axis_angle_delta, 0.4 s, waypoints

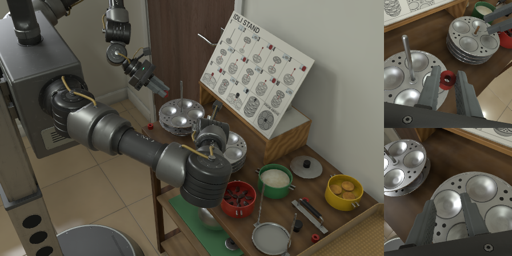R 505 -234 1015, 48 59 -64, 77 -63 0, 34. L 442 -16 1066, 55 -61 -57, -75 -67 0, 21. Base. Camera -102 -1129 1962, 39 65 -65, 86 -51 0

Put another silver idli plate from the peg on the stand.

right position: 0.1 -4.4 -2.3; rotation: -0.04 0.02 -1.00 7.8
left position: 6.4 1.4 4.0; rotation: -0.04 0.10 -0.99 4.5; gripper: 0.0
base: 0.0 0.0 0.0
